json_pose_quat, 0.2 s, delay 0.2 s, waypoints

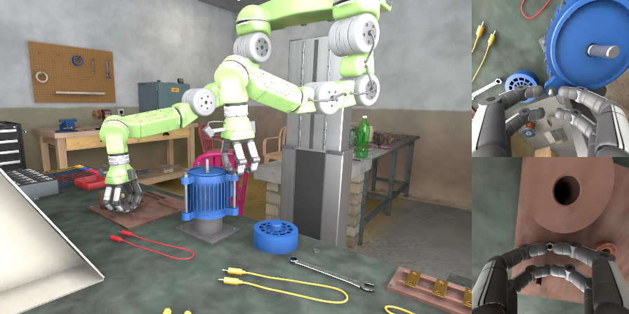R 611 -277 12, -2 8 -100, -96 -28 0, 6, tips 18 -11 131, 18 11 131, -18 6 131, -18 -7 131. L 477 75 166, -8 4 -100, -42 -91 0, 20, tips 19 18 130, 18 -17 131, -18 -15 130, -18 15 130. Base. Camera 1076 573 356, -75 -64 -18, -65 76 1
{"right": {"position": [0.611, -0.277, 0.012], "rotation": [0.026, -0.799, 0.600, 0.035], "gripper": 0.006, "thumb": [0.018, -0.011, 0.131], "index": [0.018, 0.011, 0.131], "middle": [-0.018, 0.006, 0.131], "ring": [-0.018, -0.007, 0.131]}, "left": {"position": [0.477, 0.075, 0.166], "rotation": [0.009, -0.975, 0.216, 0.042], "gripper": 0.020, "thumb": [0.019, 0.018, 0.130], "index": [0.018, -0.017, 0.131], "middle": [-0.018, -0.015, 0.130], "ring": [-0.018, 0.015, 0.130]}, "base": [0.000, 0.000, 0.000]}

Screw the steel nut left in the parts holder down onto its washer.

{"right": {"position": [0.611, -0.277, 0.016], "gripper": 0.000, "thumb": [0.018, -0.008, 0.129], "index": [0.018, 0.005, 0.128], "middle": [-0.018, -0.001, 0.127], "ring": [-0.018, 0.000, 0.127]}, "left": {"position": [0.477, 0.075, 0.172], "gripper": 0.009, "thumb": [0.019, 0.012, 0.129], "index": [0.018, -0.011, 0.128], "middle": [-0.018, -0.009, 0.128], "ring": [-0.018, 0.009, 0.128]}, "base": [-0.001, 0.000, 0.000]}
